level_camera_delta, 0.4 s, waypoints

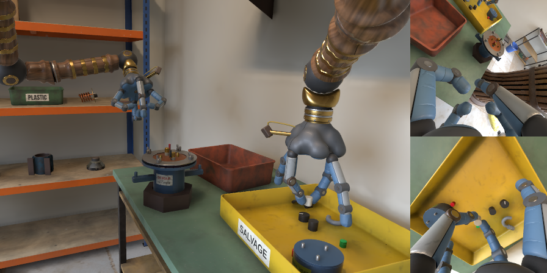R 250 294 701, -1 100 0, 92 1 38, 11, tips 0 -15 178, 115 0 177, 0 15 178, -115 0 177. L -214 182 1137, 35 65 -68, 29 -76 -58, 14, tips 0 0 178, 34 0 132, 0 -34 132, -34 0 132. Base. Camera 401, 1 22 98, 100 -4 0

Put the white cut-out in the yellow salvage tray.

R518569492500509499489t500518488i500500500m500471481r499500500 L500500500500500500499t500499500i500500500m500500500r500500500 B500500500
